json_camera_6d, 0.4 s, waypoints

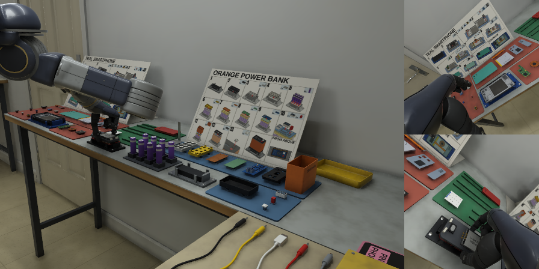R -339 5 1152, -2 96 29, 64 -21 74, 27, tips 15 18 124, 15 75 126, 6 45 62, -10 43 56, -22 41 51. L -777 -263 1316, -2 96 29, -64 20 -74, 96, tips 15 12 123, 21 -106 124, 4 -106 125, -13 -107 122, -28 -104 102. Base. Camera 385, 3 -96 -29
{"right": {"position": [-0.339, 0.005, 1.152], "rotation": [-0.766, -0.201, 0.611, 0.643, -0.207, 0.737], "gripper": 0.027, "thumb": [0.015, 0.018, 0.124], "index": [0.015, 0.075, 0.126], "middle": [0.006, 0.045, 0.062], "ring": [-0.010, 0.043, 0.056], "little": [-0.022, 0.041, 0.051]}, "left": {"position": [-0.777, -0.263, 1.316], "rotation": [0.765, 0.202, -0.612, -0.644, 0.203, -0.738], "gripper": 0.096, "thumb": [0.015, 0.012, 0.123], "index": [0.021, -0.106, 0.124], "middle": [0.004, -0.106, 0.125], "ring": [-0.013, -0.107, 0.122], "little": [-0.028, -0.104, 0.102]}, "base": [0.000, 0.000, 0.000]}

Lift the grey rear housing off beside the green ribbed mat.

{"right": {"position": [-0.337, -0.005, 1.150], "rotation": [-0.766, -0.201, 0.611, 0.643, -0.208, 0.737], "gripper": 0.012, "thumb": [0.016, 0.035, 0.121], "index": [0.017, 0.057, 0.122], "middle": [0.006, 0.045, 0.063], "ring": [-0.010, 0.043, 0.056], "little": [-0.021, 0.041, 0.051]}, "left": {"position": [-0.777, -0.263, 1.316], "rotation": [0.764, 0.203, -0.612, -0.644, 0.204, -0.737], "gripper": 0.096, "thumb": [0.015, 0.012, 0.123], "index": [0.021, -0.106, 0.124], "middle": [0.004, -0.106, 0.125], "ring": [-0.013, -0.107, 0.122], "little": [-0.028, -0.104, 0.102]}, "base": [0.000, 0.000, 0.000]}
